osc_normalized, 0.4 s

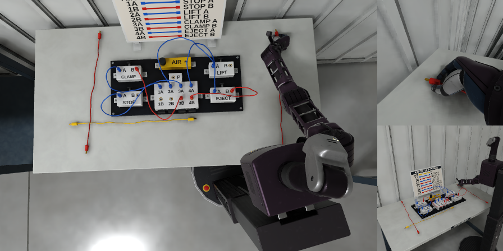R 602 -331 861, 66 -8 -75, -11 -99 0, 7, tips 14 25 105, 13 54 105, 5 36 62, -8 34 55, -18 33 50. Base. Camera 168 228 2113, 11 -2 -99, -27 -96 -1

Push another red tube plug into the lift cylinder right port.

[0.000, 0.000, 0.000, 0.000, 0.000, 0.000, 1.00, 0.001, 0.022, 0.001, 0.000, -0.028, 0.001, 0.000, 0.000, 0.000, 0.000, 0.000, 0.000, 0.000, 0.000, 0.000, 0.000, 0.000, 0.000]
